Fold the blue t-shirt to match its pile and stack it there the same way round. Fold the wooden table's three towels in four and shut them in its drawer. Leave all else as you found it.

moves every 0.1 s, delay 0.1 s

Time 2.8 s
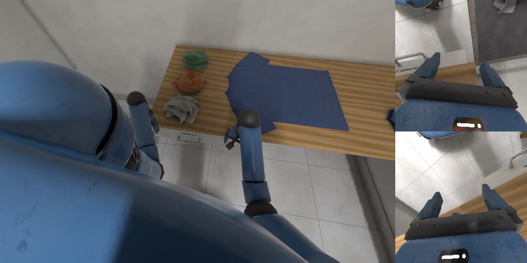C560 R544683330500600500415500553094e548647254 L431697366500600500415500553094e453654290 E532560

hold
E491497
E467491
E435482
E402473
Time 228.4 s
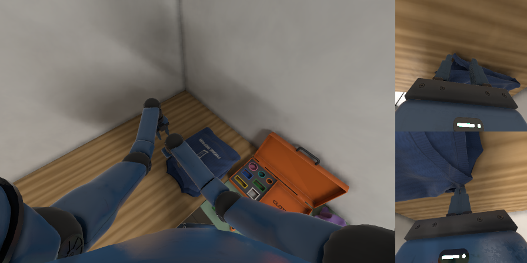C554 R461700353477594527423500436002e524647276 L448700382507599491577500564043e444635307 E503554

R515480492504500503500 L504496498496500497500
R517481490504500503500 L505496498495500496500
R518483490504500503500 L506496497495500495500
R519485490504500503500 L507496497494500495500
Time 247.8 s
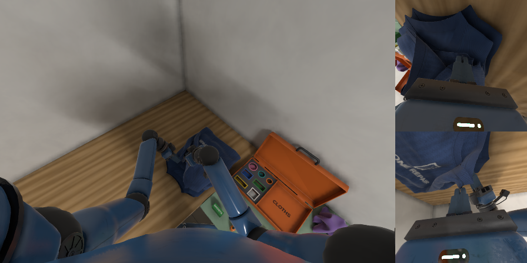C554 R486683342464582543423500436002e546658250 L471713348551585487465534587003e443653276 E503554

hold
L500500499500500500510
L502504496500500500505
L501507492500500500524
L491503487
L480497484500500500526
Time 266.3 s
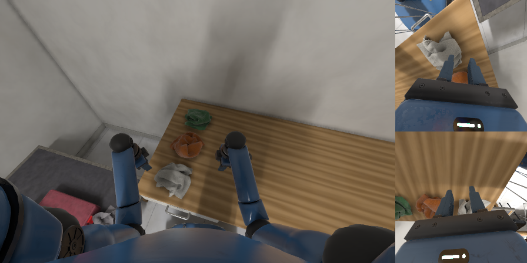C554 R525691332488599501505502400037e548657257 L437688329514599506443503582035e443658251 E503554

R491504504500482500500 L510500487500496501500
R491504503500483500500 L511500488500496501500
R491504503500483500500 L511500488499496501500
R490504503500482500500 L511500489499496501500
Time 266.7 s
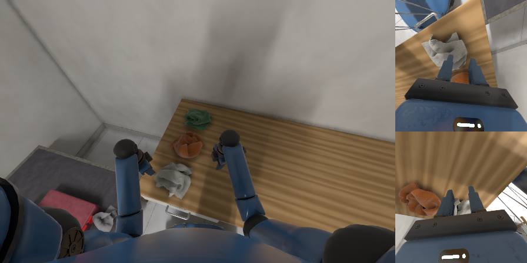C554 R522693333489599498528501404035e547656260 L441688324512599507439502579038e444658246 E503554

R489505503500482500500 L511502489500496500500
R489506503500482500500 L512503489501496500500
R489505503500482500500 L512504488501495501500
R488505502500482500500 L513504488500495501500
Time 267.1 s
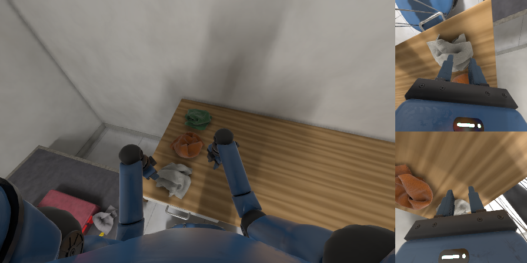C554 R517695335490599495554501416035e545655263 L446689319511599508434502575038e445658240 E503554

R488506502500482501500 L513505489500495500500
R488506503500482501500 L513507489501495500500
R487506504499482501500 L514508489501495500500
R486506503499482501500 L514508489501495500500
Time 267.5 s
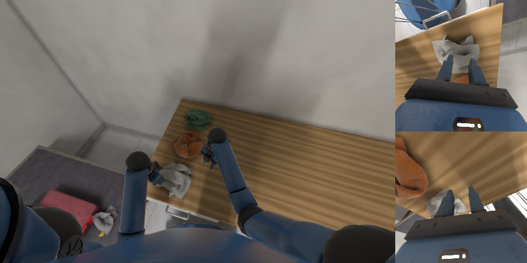C554 R512698336491599492575501434035e543654266 L452691314509599509428500569038e443657232 E503554

R486506503500482501500 L514509490501495500500
R486506503500483501500 L514510490501495500500
R486506504499483501500 L515511489501495500500
R486507504499482502500 L516511490501495500500
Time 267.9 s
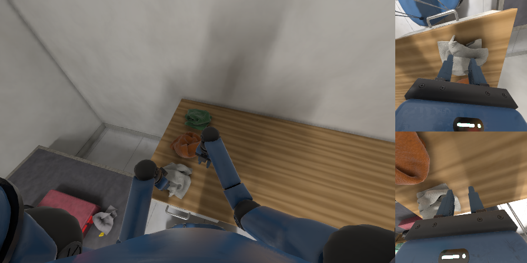C554 R506701337493599489590502457035e540652271 L458695310508599511423499563038e440656226 E503554

R485507504499482502500 L516511491502495500500
R485507504499482502500 L516512490502495500500
R484507504499482502500 L516513490502494500500
R484507504499483502500 L516512491501494500500
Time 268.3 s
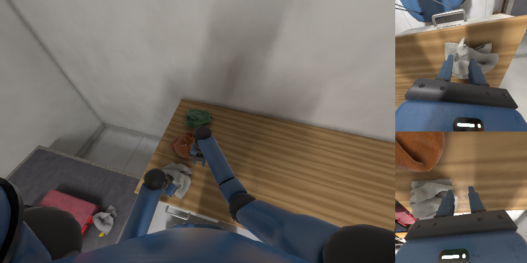C554 R499704339494599485599504483035e536650276 L465701305506599514418497557038e435654222 E503554

R485506504499484502500 L515512492501495500500
R487506504499485502500 L514511493502495500500
R490505503499488502500 L512509494501496500500
R492503502500491502500 L509506496501498500500
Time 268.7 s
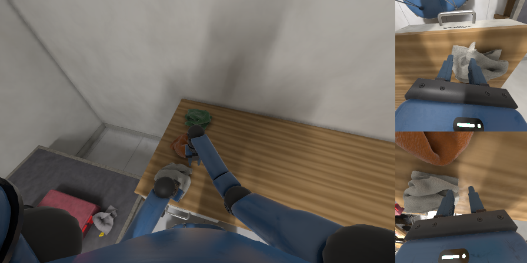C554 R493707341495598482599506508035e532647281 L472706302504598517413495549038e430653222 E503554

R496501501500495501500 L505503498501499499500
R499500500
hold
hold
